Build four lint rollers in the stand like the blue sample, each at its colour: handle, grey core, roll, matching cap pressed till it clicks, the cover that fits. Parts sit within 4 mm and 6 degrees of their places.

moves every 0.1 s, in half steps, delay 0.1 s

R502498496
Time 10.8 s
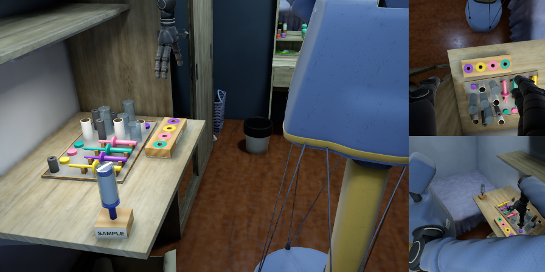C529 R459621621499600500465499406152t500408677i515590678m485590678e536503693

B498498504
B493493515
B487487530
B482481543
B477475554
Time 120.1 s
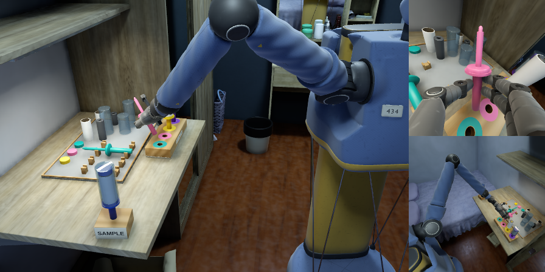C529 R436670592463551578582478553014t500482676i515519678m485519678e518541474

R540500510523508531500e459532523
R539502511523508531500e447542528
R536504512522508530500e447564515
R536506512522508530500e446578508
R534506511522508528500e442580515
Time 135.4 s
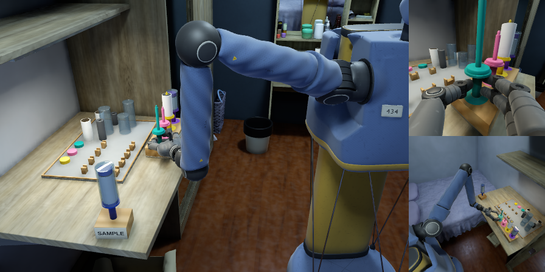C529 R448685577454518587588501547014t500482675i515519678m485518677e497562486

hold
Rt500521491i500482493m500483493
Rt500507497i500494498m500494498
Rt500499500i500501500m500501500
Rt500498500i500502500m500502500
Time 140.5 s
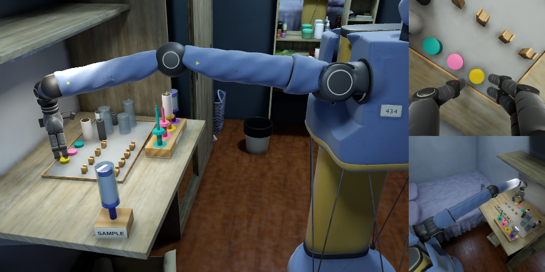C529 R349688562500600501541501409045t500466677i515533678m485533678e472592554

hold
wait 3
R511518505498502499500
R515536507
R512542503
R508532502
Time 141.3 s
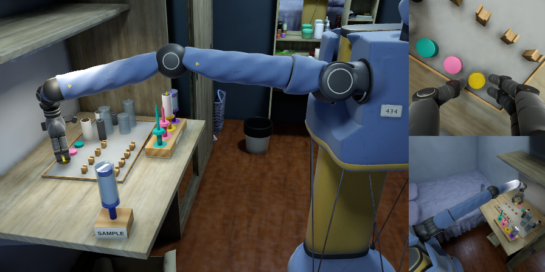C529 R350695562500600500541500409045t500466677i515533678m485533678e472594556

R506516501
R506504501
Rt500499500
hold
Rt500505500i500496500m500495500
R506502501i500495500
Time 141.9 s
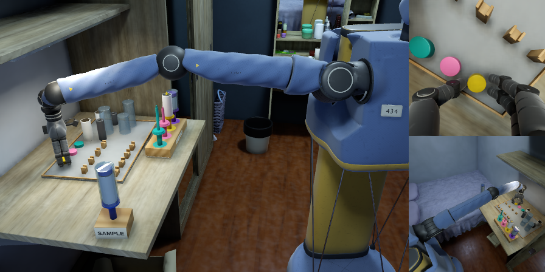C529 R350696562500600500541500409045t500466677i515533678m485533678e471596556

R506500501i500495500
Rt500506500i500495500m500495500
Rt500506500i500495500m500495500
Rt500502500i500499500m500495500
Rm500499500
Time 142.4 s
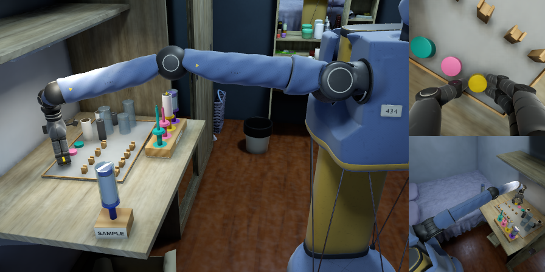C529 R350696563500600500541500409034t500471677i515527678m485527678e471595556

Rt500513495i500491497m500492497
R509500500t500524491i500482494m500484495
R509494500498492499500t500533486i500475491m500477491
R506488501500484500500t500530487
R505480503500476500500m500477492
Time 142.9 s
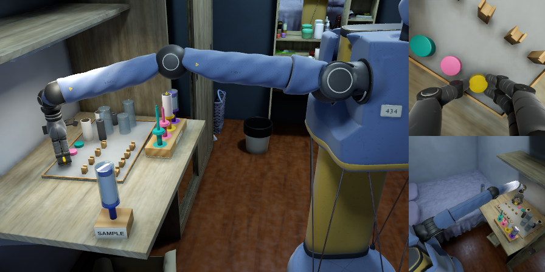C529 R350696562500600500545500411030t500474676i515527678m485526678e472594556

R507474503500468500500
R507470503498464499500i500475491
R514472504498466499500
R536472517500472500500
R564472529500476500500
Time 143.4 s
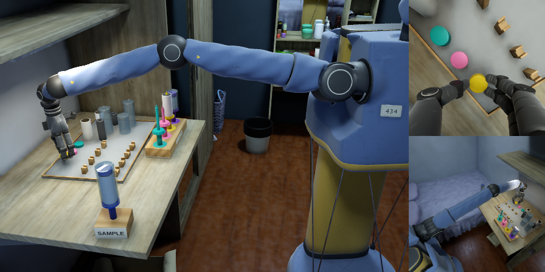C529 R353690564501600500571500429029t500474676i515527678m485526678e474581560

R582468538498478499500
R591470542498480499500
R593472543499480497500e537432563
R593472543499480497500e539440560
R593470543499480497500
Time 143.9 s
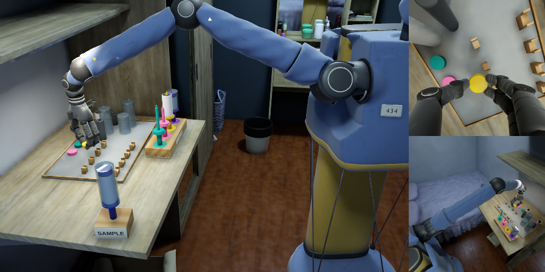C529 R374683573500600500583500444029t500474676i515527678m485526678e485557577

R593466541501480498500
R592460538501478498500
R592458538499476497500
R591456537499476497500
R589454537500476496500
